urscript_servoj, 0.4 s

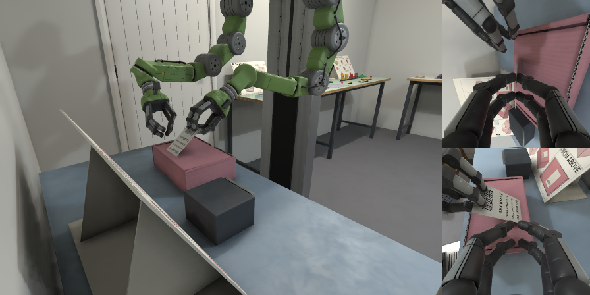R joints 3 12 36 48 75 -103 45, 624 -57 927, 20 67 -71, 96 -28 1, 4, tips 18 -10 147, 18 10 146, -18 10 146, -18 -10 146. L joints -21 -20 31 94 7 -59 26, 575 36 941, 80 -18 -58, -56 14 -82, 0, tips 18 5 146, 18 -6 146, -18 -7 146, -18 5 146. Torso joints 774. Base. Camera 1073 624 1169, -68 -64 -36, -68 73 -2
servoj([0.0564, 0.2092, 0.6301, 0.8415, 1.3119, -1.7906, 0.7859]) # right
rq_move(247) # right
set_thumb([0.018, -0.010, 0.147]) # right
set_index([0.018, 0.010, 0.146]) # right
set_middle([-0.018, 0.010, 0.146]) # right
set_ring([-0.018, -0.010, 0.146]) # right
servoj([-0.3748, -0.3480, 0.5405, 1.6356, 0.1151, -1.0297, 0.4576]) # left
rq_move(255) # left
set_thumb([0.018, 0.005, 0.146]) # left
set_index([0.018, -0.006, 0.146]) # left
set_middle([-0.018, -0.007, 0.146]) # left
set_ring([-0.018, 0.005, 0.146]) # left
set_torso([0.774])
set_base([0.000, 0.000, 0.0000])

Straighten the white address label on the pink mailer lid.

servoj([-0.0837, 0.2727, 0.5740, 0.7974, 1.2141, -1.6157, 0.8099]) # right
set_thumb([0.018, -0.010, 0.146]) # right
set_middle([-0.018, 0.010, 0.147]) # right
set_ring([-0.018, -0.010, 0.147]) # right
servoj([-0.3784, -0.3716, 0.5007, 1.6273, 0.0758, -0.9390, 0.4535]) # left
set_thumb([0.018, -0.006, 0.141]) # left
set_index([0.018, 0.010, 0.139]) # left
set_middle([-0.018, 0.009, 0.138]) # left
set_ring([-0.018, -0.010, 0.138]) # left
set_base([0.000, 0.000, -0.0002])
